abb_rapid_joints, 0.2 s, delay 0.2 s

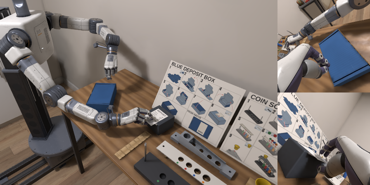R joints 38 17 22 46 103 -33 -103, 784 -448 858, 84 6 -53, 53 4 85, 30, tips 15 24 124, 24 69 126, 6 69 126, -10 40 66, -21 39 60. L joints 83 5 -86 70 101 -59 -34, 548 -144 919, 0 0 -100, 4 100 0, 0, tips 15 -42 124, 24 -51 126, 7 -52 125, -10 -41 61, -21 -40 55. Torso joints 654. Base. Camera 768 -1183 1553, -3 81 -58, 100 4 0
T_ROB_R: MoveAbsJ [37.8,17.2,21.8,46.0,103.2,-32.6,-103.3], vmax, fine, tool0;
T_ROB_R: g_MoveTo 30.2;
T_ROB_R: Set_thumb [14.6,24.3,124.2];
T_ROB_R: Set_index [23.5,69.5,125.7];
T_ROB_R: Set_middle [6.1,69.4,125.6];
T_ROB_R: Set_ring [-9.9,39.9,65.9];
T_ROB_R: Set_little [-21.3,38.9,59.9];
T_ROB_L: MoveAbsJ [82.8,5.5,-85.7,69.6,101.5,-59.0,-33.8], vmax, fine, tool0;
T_ROB_L: g_MoveTo 0.0;
T_ROB_L: Set_thumb [14.7,-42.4,124.3];
T_ROB_L: Set_index [23.7,-50.6,125.8];
T_ROB_L: Set_middle [6.7,-52.2,124.7];
T_ROB_L: Set_ring [-9.8,-41.2,60.7];
T_ROB_L: Set_little [-21.3,-39.9,55.3];
Set_torso [654.0];
Set_base [0.0,0.0,0.0];

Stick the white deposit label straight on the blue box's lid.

T_ROB_R: MoveAbsJ [37.9,17.2,21.8,45.8,103.2,-32.5,-103.4], vmax, fine, tool0;
T_ROB_R: g_MoveTo 20.5;
T_ROB_R: Set_thumb [14.7,28.3,124.2];
T_ROB_R: Set_index [23.5,63.5,125.7];
T_ROB_R: Set_middle [6.1,63.4,125.6];
T_ROB_R: Set_ring [-9.9,39.9,65.7];
T_ROB_R: Set_little [-21.0,39.0,60.0];
T_ROB_L: g_MoveTo 0.2;
T_ROB_L: Set_thumb [15.1,-45.8,122.3];
T_ROB_L: Set_index [22.9,-47.9,124.8];
T_ROB_L: Set_middle [6.5,-50.5,123.9];
T_ROB_L: Set_ring [-9.9,-41.3,60.4];
T_ROB_L: Set_little [-21.0,-39.9,55.3];
Set_base [-0.1,0.0,0.0];
